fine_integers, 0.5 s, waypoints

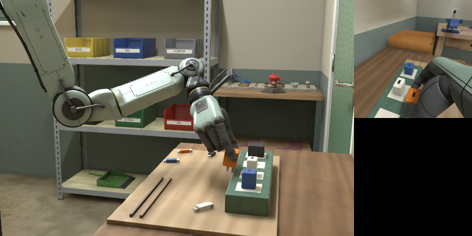R 617 84 903, 53 -4 -85, -8 -100 0, 19, tips 19 30 148, 20 84 150, 8 53 81, -13 50 72. Base. Camera 641 -974 1201, -16 97 -20, 99 16 1
61677,8383,90269,29984,-1225,8558,1897,1912,3027,14836,1970,8386,14996,794,5283,8085,-1328,4982,7194,0,0,0

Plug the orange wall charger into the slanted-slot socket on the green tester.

62835,9886,92263,30134,-1216,7980,377,2018,3355,14828,1976,8057,14981,793,5287,8158,-1326,4989,7184,-10,0,0
